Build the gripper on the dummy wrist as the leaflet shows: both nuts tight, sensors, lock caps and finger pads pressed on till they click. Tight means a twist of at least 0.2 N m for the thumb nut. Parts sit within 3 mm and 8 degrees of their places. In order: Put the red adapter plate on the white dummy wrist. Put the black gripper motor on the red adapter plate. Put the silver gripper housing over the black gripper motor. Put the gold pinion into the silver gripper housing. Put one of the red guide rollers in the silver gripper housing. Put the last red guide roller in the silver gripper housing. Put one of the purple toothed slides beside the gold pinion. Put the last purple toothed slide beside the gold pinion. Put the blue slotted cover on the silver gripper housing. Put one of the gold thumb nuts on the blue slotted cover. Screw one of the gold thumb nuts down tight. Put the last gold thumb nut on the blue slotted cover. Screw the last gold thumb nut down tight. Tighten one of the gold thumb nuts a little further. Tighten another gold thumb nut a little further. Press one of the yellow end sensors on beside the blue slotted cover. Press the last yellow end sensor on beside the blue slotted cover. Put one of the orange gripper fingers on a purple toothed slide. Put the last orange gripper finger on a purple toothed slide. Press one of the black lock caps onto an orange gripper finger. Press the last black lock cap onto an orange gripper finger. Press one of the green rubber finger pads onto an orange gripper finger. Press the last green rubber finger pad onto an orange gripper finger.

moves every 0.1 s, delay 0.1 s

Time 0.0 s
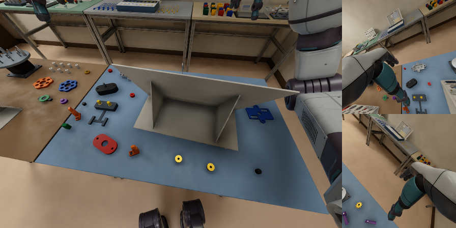C556 R572529393500600501480499598119t521486652i530630654m506630655e620568318 L434517340500600499519499402119t521514652i530370654m506370654e359532273 E489556

hold
R500498500 L500499500
R500495500e500495499 L500495500e501497501
R500490499e501490498 L500490499e502493500
R500486499e501485497 L500485499e502488499
R500482499e500482497 L500482499e502484498
R500478500e500478497 L500478499e502479497
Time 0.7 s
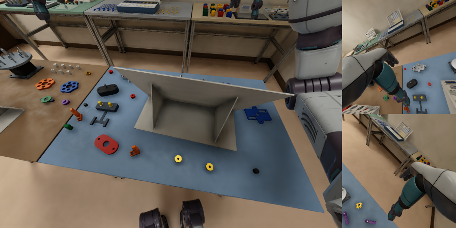C556 R571529394500600501480499598119t521486652i530630654m506630655e619566318 L433517341500600499519499402119t521514652i530370654m506370654e360532275 E489556

R500474500e500475498 L500475500e502477498
R500471500501500500500e499473500 L500472500501500500500e503476500
R500472500e499475500 L500473500e504477501
R500478500e499478499 L501477500e503480499
R500480500e500479498 L501480500e502480499
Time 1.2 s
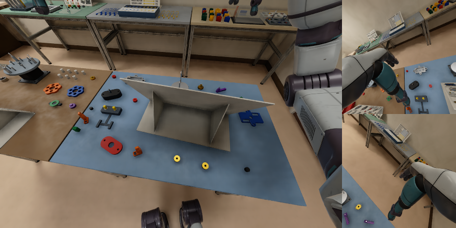C556 R571527397500600502480498598119t521486652i530630654m506630655e618565321 L433514344500600500519500402119t521514652i530370654m506370654e360533277 E489556

R500481500e500480498 L500481500e502481498
R500479500e499478498 L499479500e502480499
R500477500e499477498 L500477500e502479499
R500477499e500477498 L500477499e502478498
R500479499e500479498 L500479499e502480498
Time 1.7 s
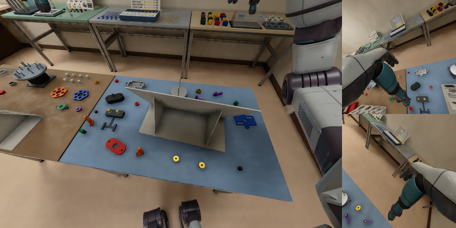C556 R570527399500600502480498598119t521486652i530630654m506630655e618565323 L432514347500600500519500402119t521514652i530370654m506370654e361533279 E489556

R500480500e500479498 L500479500e502481498
R500478500e500478498 L500479500e502480498
R500478500e500478498 L500479500e502480498
R500478500e499478498 L500479499e503481498
R500479500e500478496 L500478499e503480498
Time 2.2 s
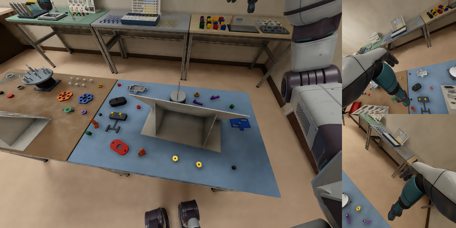C556 R570526402500600502480498598119t521486652i530630654m506630655e617564325 L432514349500600500519500402119t521514652i530370654m506370654e362534281 E489556

R500477500e500476496 L500477500e503478497
R500475499501500500500e500475496 L500476500e503477497
R500476499e500476495 L501476499501500500500e503477496
R500477499e500475494 L501477499e502477495
R500477500e500474494 L500477499e502477494
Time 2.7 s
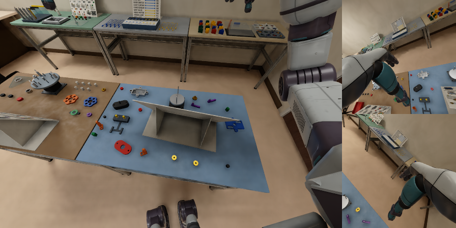C556 R569527406500600503480497598119t521486652i530630654m506630655e616564326 L431515353500600501519501402119t521514652i530370654m506370654e362534283 E489556

R500477500e500474494 L500477500e503477494
R500478499e500475493 L500478500e503477493
R500477499e499475492 L500477500e504477493
R501476500e499473491 L500477499e504477492
R500477500e499473490 L500477499e505477491
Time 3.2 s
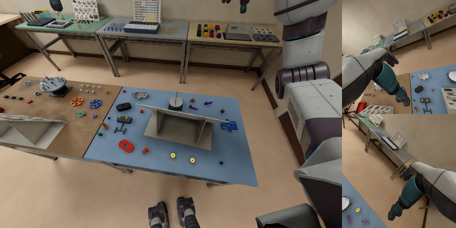C556 R568529413500600503480497598119t521486652i530630654m506630655e614564330 L430517360500600501519501402119t521514652i530370654m506370654e363536287 E489556

R500480499e499474489 L500479499e505477489
R500482500e498476488 L500482500e506479488
R500486501e498477487 L500485501e506481487
R500491502e498480486 L500491502499500500500e507485486
R500497502499500500500e497487489 L500496503e507492491
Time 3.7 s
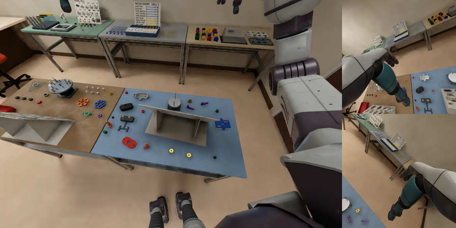C556 R565534424500600502480498598119t521486652i530630654m506630655e611565335 L427521371500600501519501402119t521514652i530370654m506370654e363540292 E489556

R499503502 L500502504e505501497
R499507503499500500500 L499506504499500500500e503506502
hold
hold
R500495498
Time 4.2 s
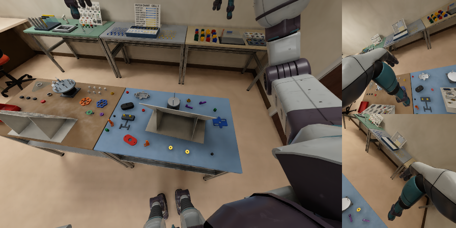C556 R564538429499600501480499598119t521486652i530630654m506630655e609567337 L426525377500600499519499402119t521514652i530370654m506370654e364543295 E489556

hold
E507503
E525510
E543518
E548520
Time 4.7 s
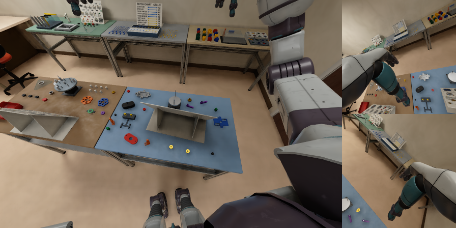C557 R573537427500600501485499599119t521486652i530630654m506630655e614567333 L433525381500600499515499401119t521514652i530370654m506370654e367543303 E491557

E535515
hold
hold
hold
hold
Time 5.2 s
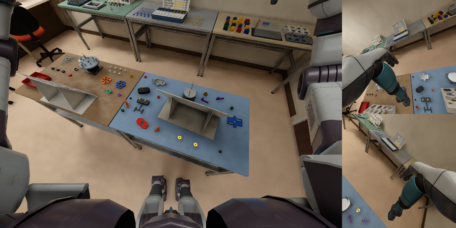C560 R602536415500600501500499600119t521486652i530630654m506630655e628566317 L456523390500600499500499400119t521514652i530370654m506370654e379542323 E500560

hold
hold
hold
R500499499 B498498502
B495495506
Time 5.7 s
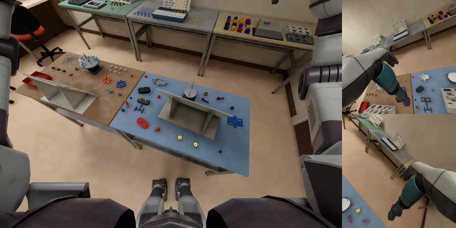C561 R602536415500600501500499600119t521486652i530630654m506630655e628566316 L456523390500600499500499400119t521514652i530370654m506370654e380542323 E500560

B491491510
B487488513
L502498497 B484484517
B481481520
B479478524
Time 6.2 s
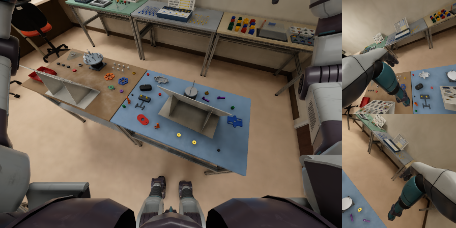C560 R602536415500600501500499600119t521486652i530630654m506630655e628566317 L456523390500600499500499400119t521514652i530370654m506370654e379542325 E500560

B476475527
B473472530
B470470532
B468468535
B466465538
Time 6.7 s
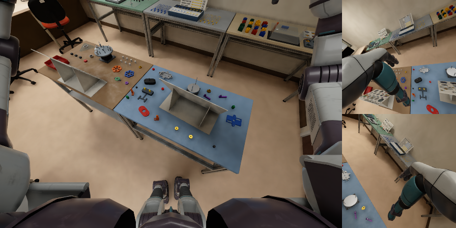C561 R602536415500600501500499600119t521486652i530630654m506630655e628566316 L456523390500600499500499400119t521514652i530370654m506370654e379542326 E500560

B464463540
B463461541
B462460543
B461458544
B459457545
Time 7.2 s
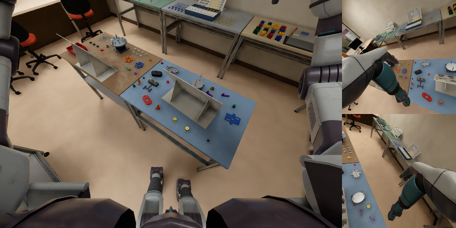C561 R602536415500600501500499600119t521486652i530630654m506630655e628566317 L456523390500600499500499400119t521514652i530370654m506370654e379542327 E500560

B459457546
B459457547
B459456547
B458456546
B459457545
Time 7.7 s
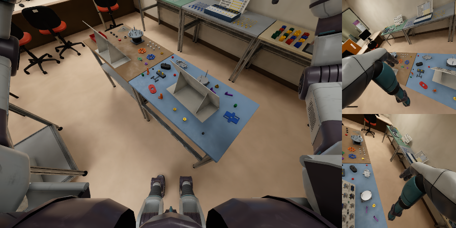C560 R602536415500600501500499600119t521486652i530630654m506630655e628566317 L456524390500600499500499400119t521514652i530370654m506370654e380542323 E500560

B460458544
B461459544
B462461542
B464463540
R500500501 B466464538
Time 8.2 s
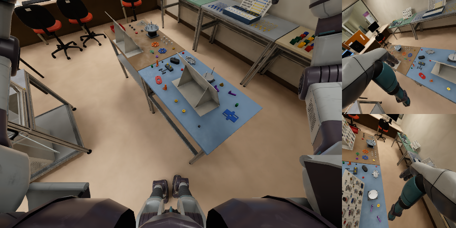C560 R602536415500600501500499600119t521486652i530630654m506630655e628566317 L456523390500600499500499400119t521514652i530370654m506370654e379542327 E500560

B468466537
B470469534
B472472531
B474474527
B477477525
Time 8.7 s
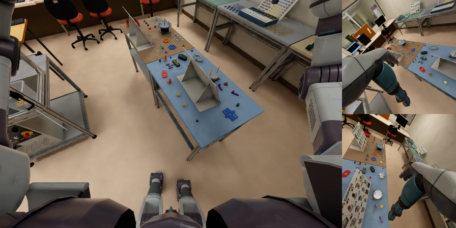C560 R602536415500600501500499600119t521486652i530630654m506630655e628566317 L456523390500600499500499400119t521514652i530370654m506370654e379542323 E500560

B480480522
B484484518
B487487514
B490490511
B493493507
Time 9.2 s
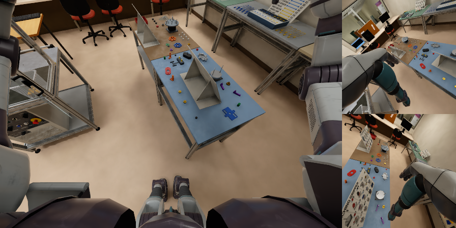C560 R602536415500600501500499600119t521486652i530630654m506630655e628566317 L456523390500600499500499400119t521514652i530370654m506370654e379542323 E500560

hold
hold
hold
hold
hold
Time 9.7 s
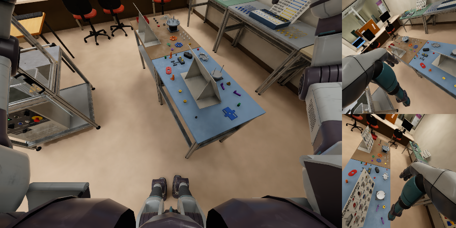C561 R602536415500600501500499600119t521486652i530630654m506630655e628566316 L456524390500600499500499400119t521514652i530370654m506370654e380542323 E500560

hold
hold
hold
hold
hold
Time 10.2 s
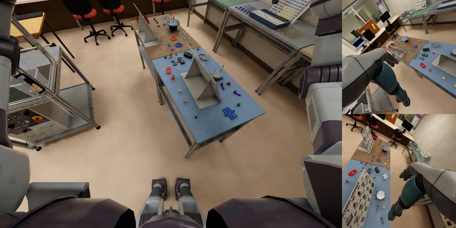C560 R602536415500600501500499600119t521486652i530630654m506630655e628566316 L456523390500600499500499400119t521514652i530370654m506370654e379542323 E500560

hold
hold
hold
B499498501
B499496502
B499495503
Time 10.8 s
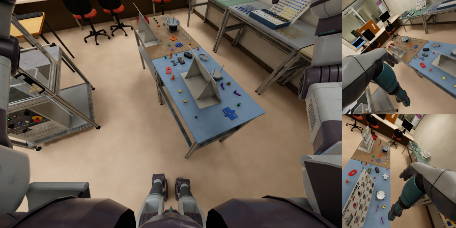C561 R602536415500600501500499600119t521486652i530630654m506630655e629566316 L456523390500600499500499400119t521514652i530370654m506370654e380542323 E500560

B499494504
B499493504
B498491505
B498490505
B498489507
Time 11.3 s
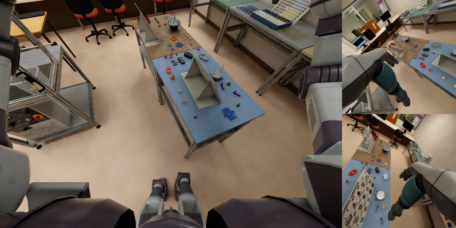C561 R602536415500600501500499600119t521486652i530630654m506630655e628566316 L456523390500600499500499400119t521514652i530370654m506370654e380542323 E500560

B498488507
B497486508
B497485508
B497484509
B497483510
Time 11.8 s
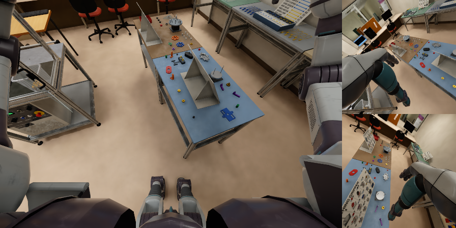C560 R602536415500600501500499600119t521486652i530630654m506630655e629566317 L456523390500600499500499400119t521514652i530370654m506370654e380542322 E500560

B496482511
B496481511
B496479512
B496478513
B495477513
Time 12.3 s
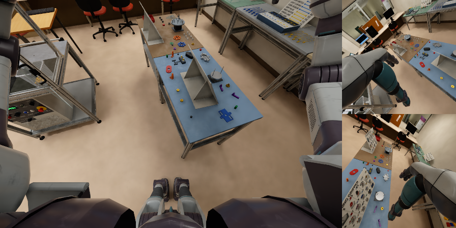C560 R602536415500600501500499600119t521486652i530630654m506630655e629566317 L456523390500600499500499400119t521514652i530370654m506370654e380542322 E500560

B495476513
B495475514
B495474516
B495473516
B495472516
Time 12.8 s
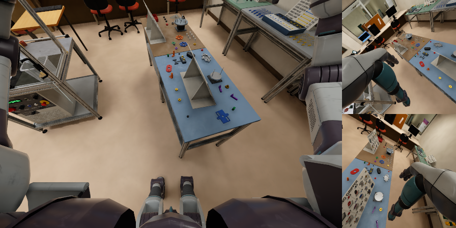C560 R602536415500600501500499600119t521486652i530630654m506630655e628566317 L456523390500600499500499400119t521514652i530370654m506370654e379542323 E500560

B495471516
B494470517
B494469518
B494468519
B494467519
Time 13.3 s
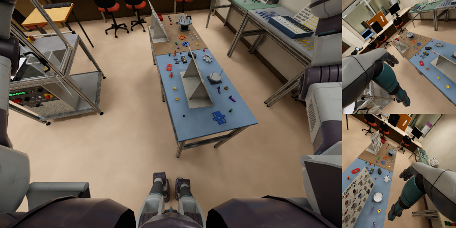C560 R602536415500600501500499600119t521486652i530630654m506630655e629566317 L456523390500600499500499400119t521514652i530370654m506370654e380542322 E500560

B493466519
B493465520
B493464521
B493464521
B493463521
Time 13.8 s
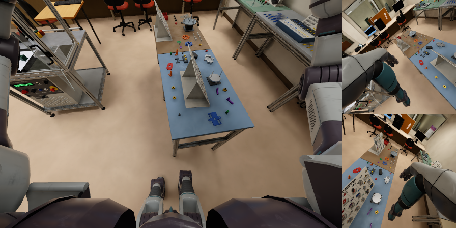C560 R602536415500600501500499600119t521486652i530630654m506630655e628566317 L456523390500600499500499400119t521514652i530370654m506370654e379542323 E500560

B493463521
B493462522
B493461522
B493460523
B493460523
